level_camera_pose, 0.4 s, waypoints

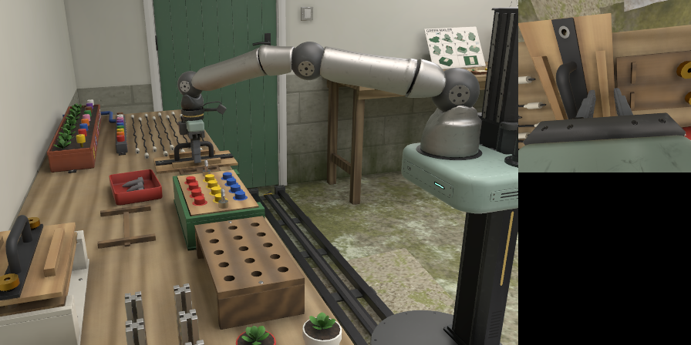R -206 451 1451, 0 100 0, 26 0 -97, 34. Camera 486, -1 33 94, 100 3 0
R449613613500600500526500403034

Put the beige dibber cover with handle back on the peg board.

R449616613500600501526501403000
